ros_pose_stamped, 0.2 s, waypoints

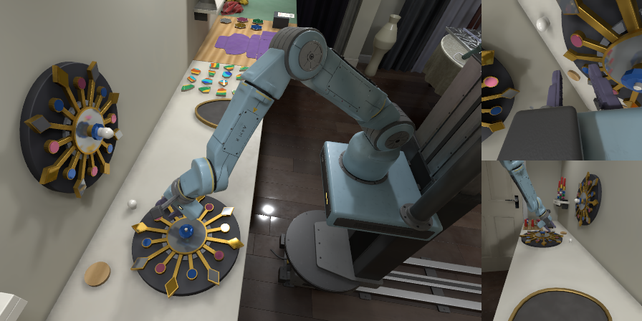R 665 298 906, 68 6 -73, -72 23 -66, 37. Base. Camera 435 662 1514, 5 -68 -73, -99 -14 6
pose: {position: {x: 0.6653, y: 0.2980, z: 0.9064}, orientation: {x: -0.583, y: 0.724, z: -0.207, w: 0.306}}
gripper: {position: 0.0374}
base: {forward: 0.0000, left: 0.0000, turn_left: 0.000}

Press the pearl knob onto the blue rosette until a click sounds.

pose: {position: {x: 0.6794, y: 0.2953, z: 0.9068}, orientation: {x: -0.670, y: 0.657, z: -0.226, w: 0.262}}
base: {forward: -0.0001, left: 0.0000, turn_left: 0.000}
